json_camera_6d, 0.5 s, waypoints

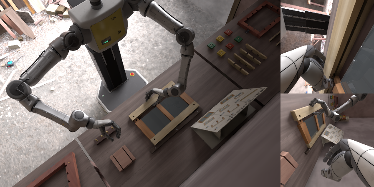R -145 246 1190, 49 85 22, 83 -53 20, 18, tips 16 33 134, 25 68 135, 6 68 135, -11 68 131. L 76 59 1501, -48 75 46, 64 66 -40, 41, tips 14 -23 134, 25 -80 135, 6 -80 135, -11 -73 131. Base. Camera 1388, -8 -45 -89
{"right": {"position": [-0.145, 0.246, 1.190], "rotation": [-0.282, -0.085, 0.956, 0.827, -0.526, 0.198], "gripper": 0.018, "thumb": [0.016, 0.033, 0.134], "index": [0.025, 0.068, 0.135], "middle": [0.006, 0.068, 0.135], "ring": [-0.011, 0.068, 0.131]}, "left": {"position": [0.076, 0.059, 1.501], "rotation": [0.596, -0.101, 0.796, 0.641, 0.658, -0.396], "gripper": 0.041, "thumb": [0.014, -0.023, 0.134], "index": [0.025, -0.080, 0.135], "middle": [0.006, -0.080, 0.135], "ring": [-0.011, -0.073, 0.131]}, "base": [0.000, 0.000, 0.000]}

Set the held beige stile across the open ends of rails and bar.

{"right": {"position": [-0.145, 0.246, 1.189], "rotation": [-0.282, -0.085, 0.956, 0.827, -0.526, 0.197], "gripper": 0.019, "thumb": [0.016, 0.033, 0.134], "index": [0.025, 0.068, 0.135], "middle": [0.006, 0.067, 0.135], "ring": [-0.011, 0.069, 0.131]}, "left": {"position": [0.077, 0.059, 1.500], "rotation": [0.599, -0.101, 0.795, 0.638, 0.659, -0.398], "gripper": 0.051, "thumb": [0.013, -0.017, 0.134], "index": [0.025, -0.086, 0.136], "middle": [0.006, -0.087, 0.136], "ring": [-0.011, -0.080, 0.131]}, "base": [0.000, 0.000, 0.000]}
